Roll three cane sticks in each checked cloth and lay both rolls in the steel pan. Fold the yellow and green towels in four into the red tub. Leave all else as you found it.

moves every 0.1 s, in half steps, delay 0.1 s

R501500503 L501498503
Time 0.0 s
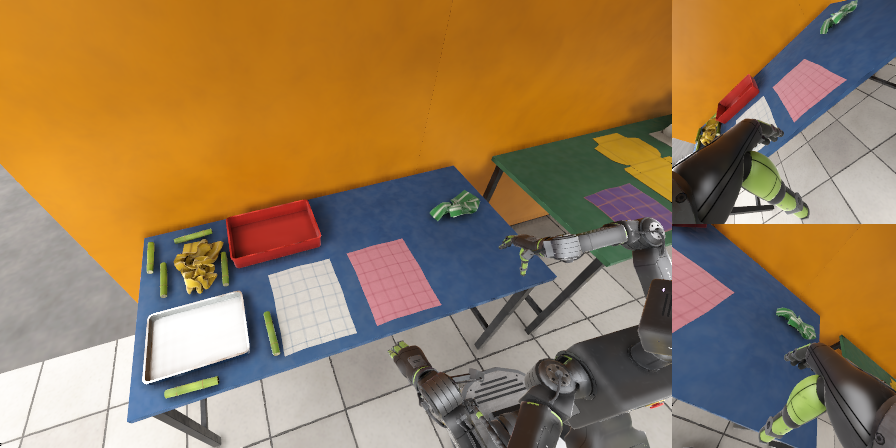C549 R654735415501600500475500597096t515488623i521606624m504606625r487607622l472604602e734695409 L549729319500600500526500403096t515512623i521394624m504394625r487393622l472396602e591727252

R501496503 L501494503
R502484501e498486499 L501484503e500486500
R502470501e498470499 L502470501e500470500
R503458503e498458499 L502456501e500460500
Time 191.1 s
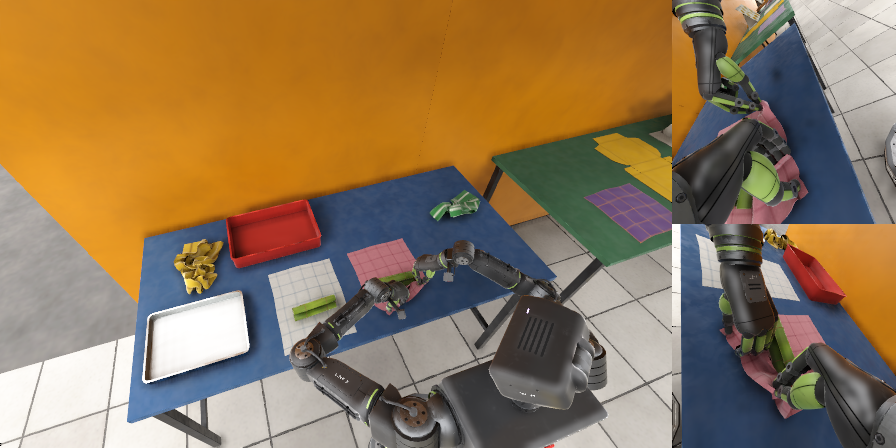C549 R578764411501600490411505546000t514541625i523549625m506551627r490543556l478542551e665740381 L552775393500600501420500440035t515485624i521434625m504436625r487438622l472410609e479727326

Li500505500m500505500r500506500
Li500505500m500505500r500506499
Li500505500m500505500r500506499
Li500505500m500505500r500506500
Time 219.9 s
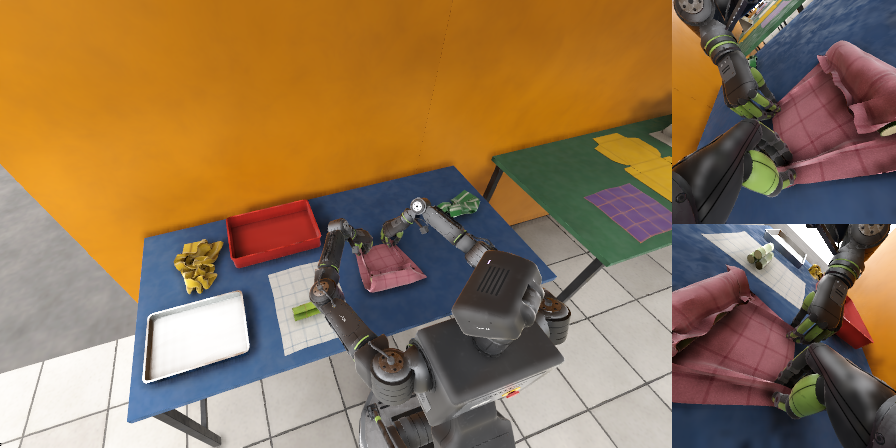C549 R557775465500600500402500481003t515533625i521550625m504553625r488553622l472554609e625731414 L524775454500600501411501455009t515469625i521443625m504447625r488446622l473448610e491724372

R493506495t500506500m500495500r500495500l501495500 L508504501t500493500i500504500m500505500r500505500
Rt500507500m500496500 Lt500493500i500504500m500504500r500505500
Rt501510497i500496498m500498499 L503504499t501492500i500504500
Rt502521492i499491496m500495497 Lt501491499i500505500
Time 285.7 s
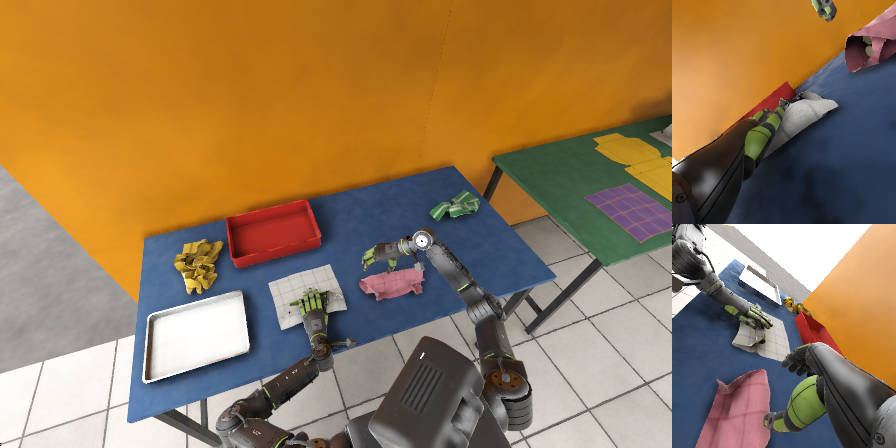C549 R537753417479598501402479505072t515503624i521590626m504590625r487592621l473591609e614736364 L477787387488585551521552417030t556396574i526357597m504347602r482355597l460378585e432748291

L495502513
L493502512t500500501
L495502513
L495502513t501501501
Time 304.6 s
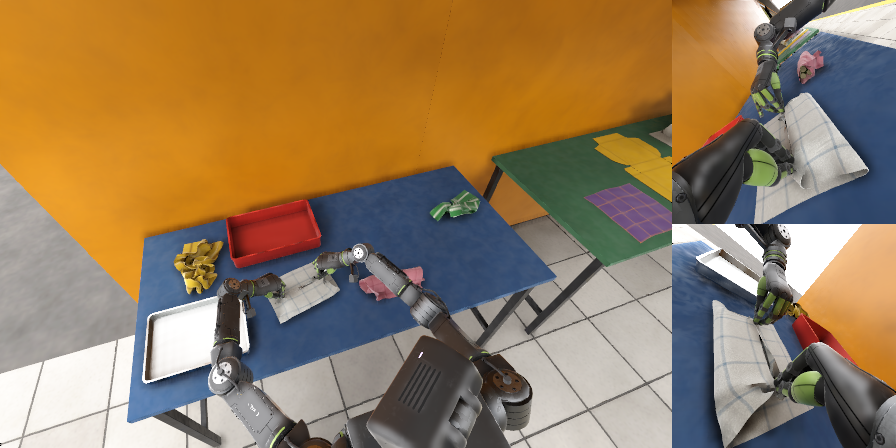C549 R483771422472596504405472512000t515547624i521552626m502546625r488547622l472588610e570733365 L443771401522596515421526445000t513460625i521450626m504451625r488453622l473451609e430721312

R501510496
L505504498m501509495
hold
hold
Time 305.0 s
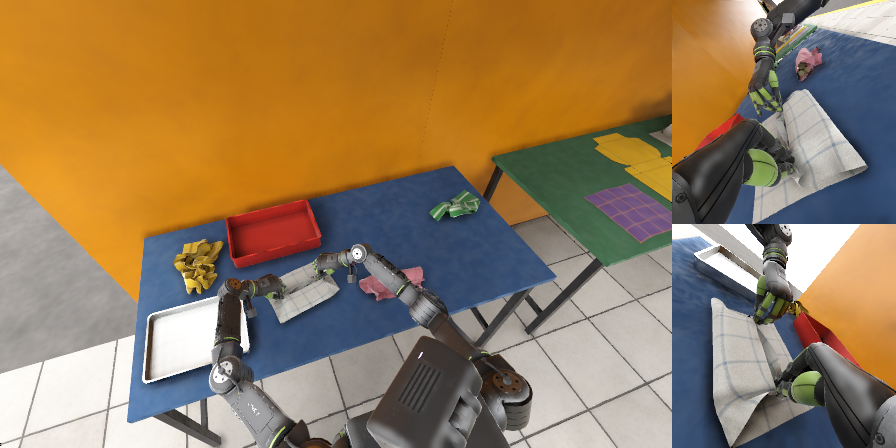C549 R483772422474596504404473513000t515547624i521552626m502546625r488547622l472588610e569732365 L443772401520597513420524445000t513460625i522450626m504451625r488453622l473451609e431721313

R503498499500500500500 L503498499
hold
hold
hold
hold
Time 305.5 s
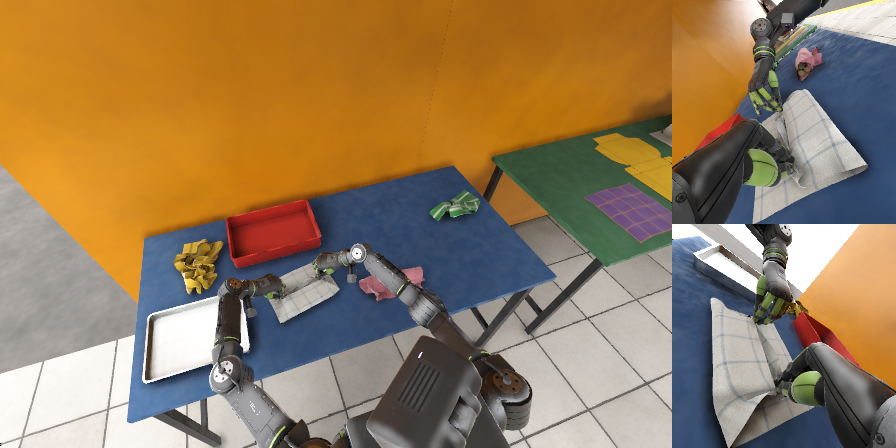C549 R483772423474596504404474513000t515547624i521552626m502546625r488547622l472588610e569732365 L443772401520597513420524445000t514460625i522450626m504451625r488453622l473451609e431721313

R503498497
hold
R503498499 L503496499
hold
Rt504527487i498480491 L503498499t505470486m501509496
R504502495t502514494i499490496m501500499r500504500l499502499 L505500498t504482492i499507497m500500498r499492501l498493502
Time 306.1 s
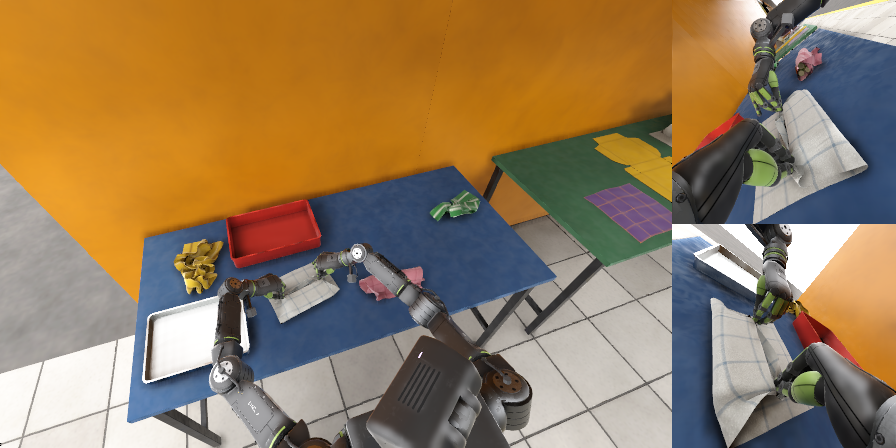C549 R483772423474596504404474513000t515547624i521552626m502546625r488547622l472588610e569732365 L443772401520597513420524445000t514460625i522450626m505451626r488453622l473451609e431721313

R504506495t501489500i500509500m501517501r498520501l500494501 L505502498t502505498i500487501m499488500r499479502l497482502
Rt500473500i501522499m501525501r499525501l501491500 L505502498t501522500i500475501m499477500r498470502l499474501
Rt501472501i500522500m501526501r500523501 Lt502526500i499473500m500479500r500479500l501481499
R503496497500500500500t500473499i499517499m501514499r500511500l500499499 Li499476498m500485499r502491498
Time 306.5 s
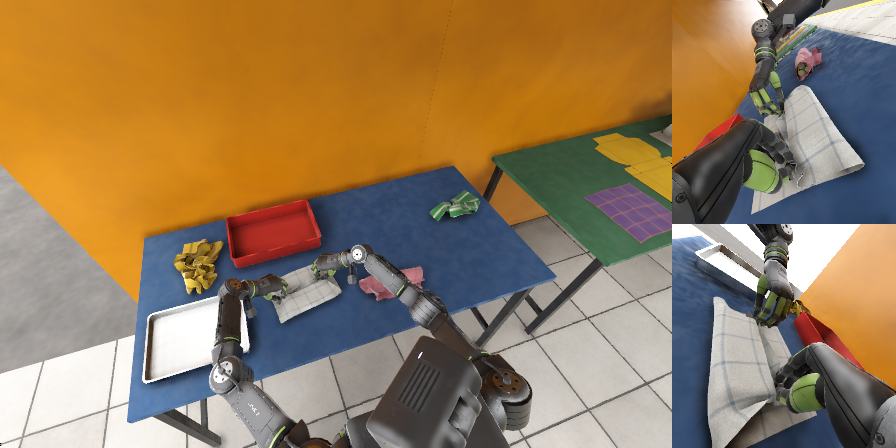C549 R483773422474596504404474513016t515533625i522565626m503564626r487566623l473580611e569733364 L443772401520597513420524445019t515470624i521436626m504435626r486430624l470431611e431721313

R503496497t500486499i499507499m501510499r501505499 Lt500509500i499484497m500491500r502496498l502493498
Rm500505500r500505499l500501499 Li499489497m500495500
Rt500498500 Lt500499500i500495499
Rt500500501 Li501504502l500498500
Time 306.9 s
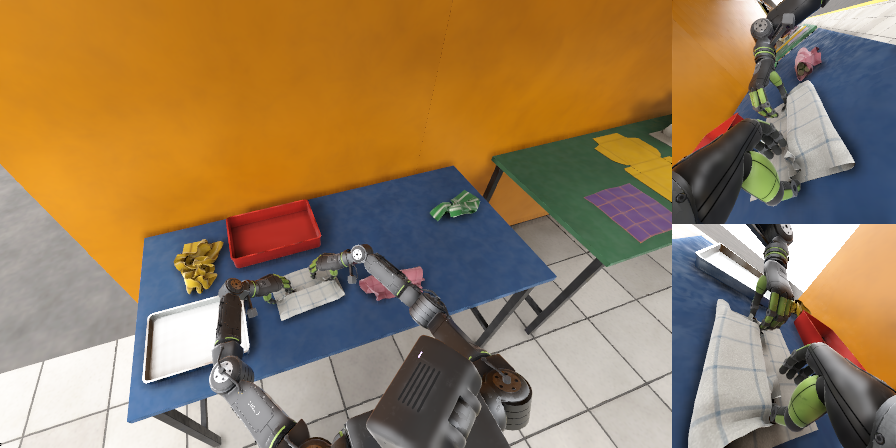C549 R483773422474597503404474513047t515515624i521577625m504577625r487575622l473580610e569733364 L443773401520597513420524445050t515485625i520416623m504423625r488423622l473421609e431721313

Rt500501501 Li501507502
Rt500502501
hold
R503496499 Li500503500
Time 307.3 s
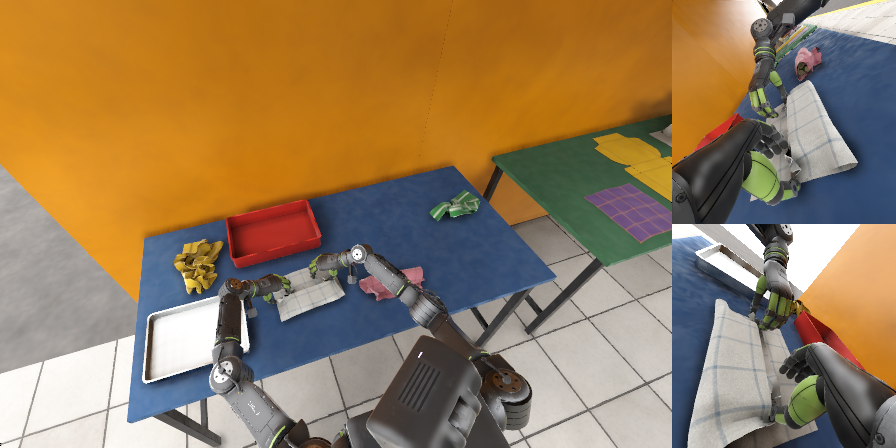C549 R483773422474597504404474513046t515516625i521577625m504577626r487578622l473580609e569733364 L443773401520597513420524445047t515483624i521421625m504423625r488423622l472420609e431721313

L503496497
R503494497 L503494497i500502501
hold
R505496498
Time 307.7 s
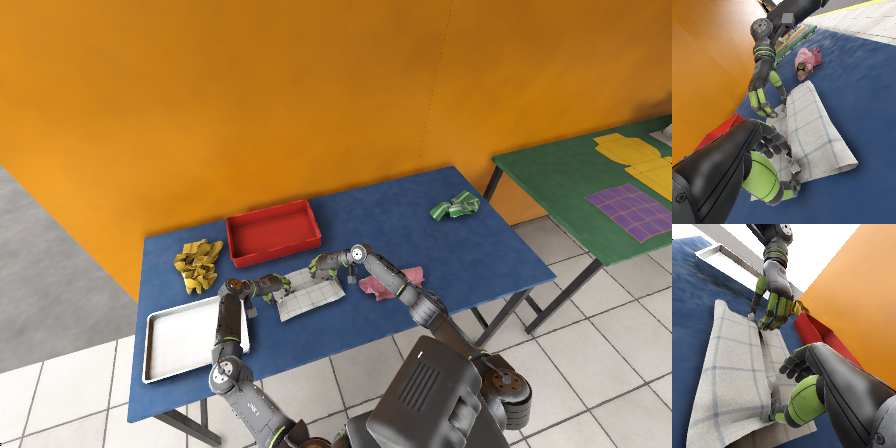C549 R483772422474597504404474513045t515517625i521577625m504577626r487578622l473580609e569733364 L443772401520597513420524445046t515483624i521423626m504423625r488423622l472420609e431721312

L501496498
Li500500499
hold
L503496497
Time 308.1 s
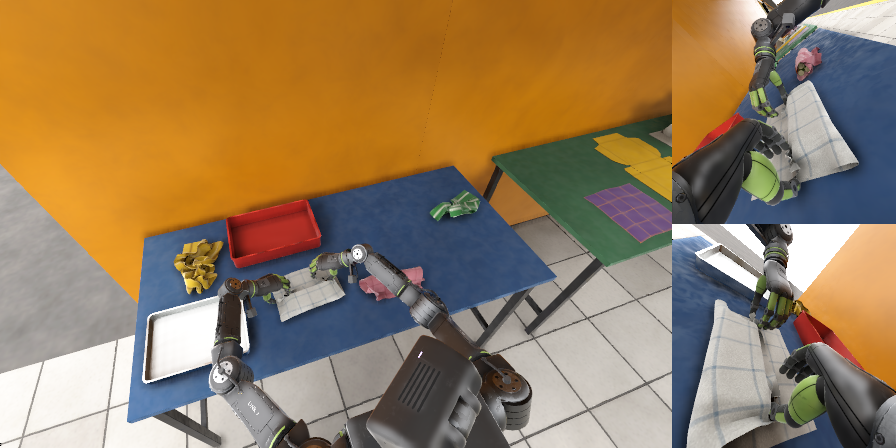C549 R484772422474597504404474513045t515517625i521577625m504577626r487578622l473580609e569733364 L443772401520597513420524445046t515484624i521424625m504423625r488423622l472420609e431721313

R503496499 Li500499500
hold
hold
hold
R506492500499500497500 L500492496499500502500
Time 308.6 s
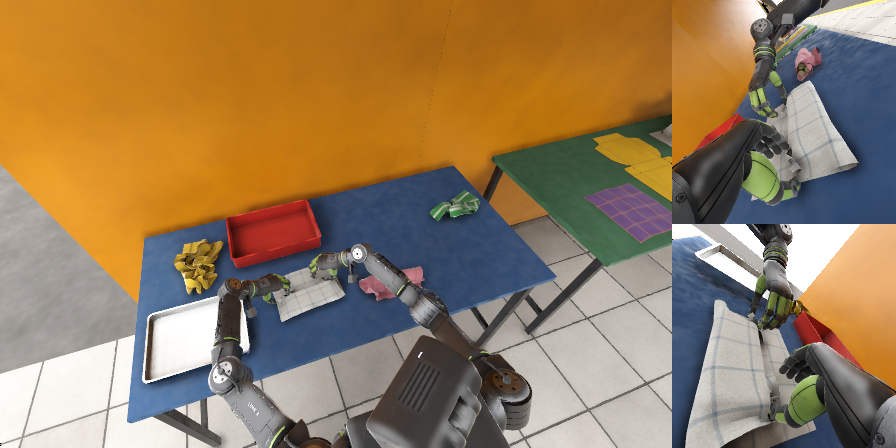C549 R483772422474597504404474513045t515517625i521577625m504577626r487578622l473580609e569733365 L443772400520597513420524445046t515483624i521423625m504423625r488423622l472420609e431721312

R510486502500500496500 L496488494498500506500
R511478504500500494500 L492482493495500509500
R513474505498500493500 L493478491494500510500
R509470504 L496470494494502510500
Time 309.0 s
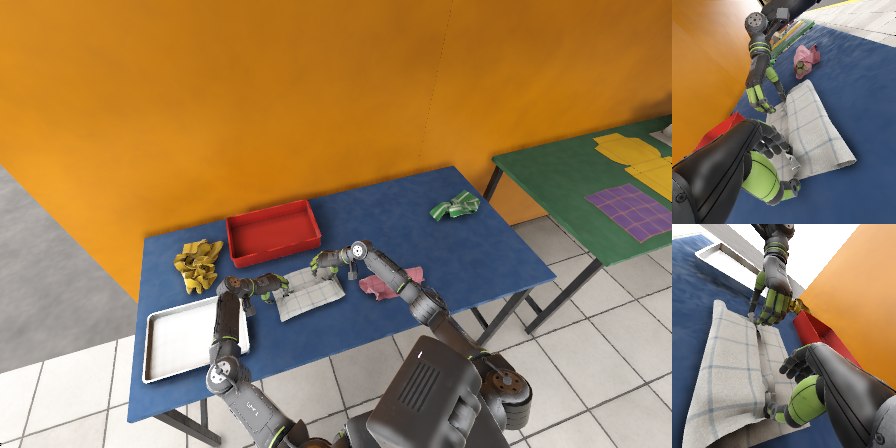C549 R485769424478597503403478513045t515517625i521577625m504577626r487578622l473580609e569730365 L441770399516598511419519444046t515483624i521423625m504423625r488423622l472420609e430719312

R506470500501500498500 L499468497495502509500
R504466500 L502464501495500509500
R504466500 L502466501495500509500
R503470497 L501468503497500507500
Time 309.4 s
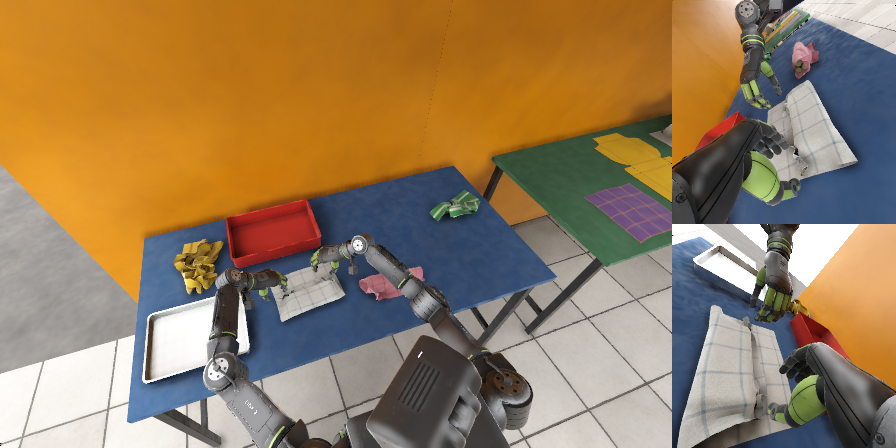C549 R486763424479598503403479513045t515517625i521577625m504577626r487578622l473580609e569727367 L440763399509599506418511444046t515483624i521423625m504423625r488423622l472420609e429715313

R503476497 L501474503498500506500
R503482497 L504480501497500503500
R503486497 L504486501
R503490499 L502490501499500502500
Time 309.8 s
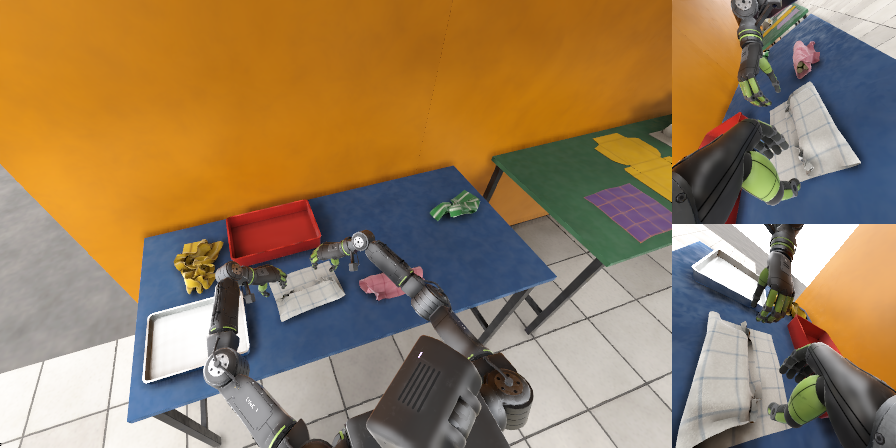C549 R486759424479598503403479513045t515517625i521577625m504577626r487578622l473580609e570725368 L440759400506600504417507444046t515483624i521423625m504423625r488423622l472420609e430711314

hold
hold
hold
R506498496 L505498498
R510498495 L510498497 B502501502
